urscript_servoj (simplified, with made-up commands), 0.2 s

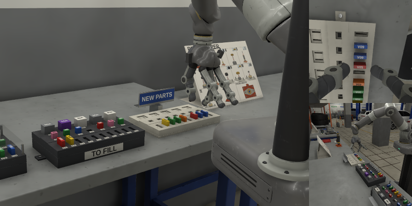R joints -29 46 -48 94 20 69 110, 638 -52 955, -2 0 -100, -95 -31 2, 36, tips 0 -31 176, 30 125 157, 0 28 178, -30 125 157. Torso joints 778. Camera -499 547 1317, 89 -35 -29, -35 -94 4
servoj([-0.5009, 0.8027, -0.8454, 1.6462, 0.3439, 1.2074, 1.9275])
rq_move(195)
set_thumb([0.000, -0.031, 0.176])
set_index([0.030, 0.125, 0.157])
set_middle([0.000, 0.028, 0.178])
set_ring([-0.030, 0.125, 0.157])
set_torso([0.778])

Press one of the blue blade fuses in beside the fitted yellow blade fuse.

servoj([-0.4788, 0.8366, -0.8250, 1.6495, 0.3883, 1.1608, 1.9183])
set_index([0.030, 0.124, 0.158])
set_ring([-0.030, 0.124, 0.157])
